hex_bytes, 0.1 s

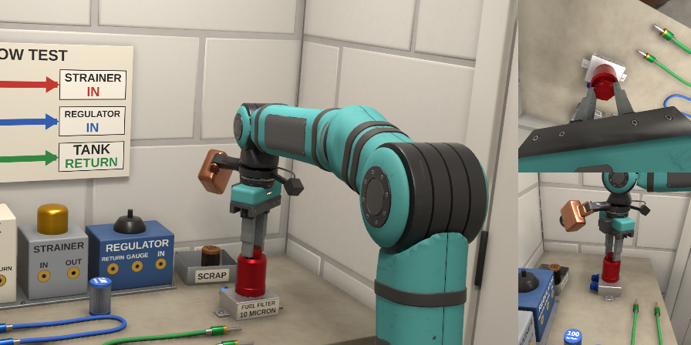R 20 455 1390, 0 100 0, -47 0 -88, 31. Camera 580, 2 22 98, 100 -7 0

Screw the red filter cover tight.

800800800802801AAADC8
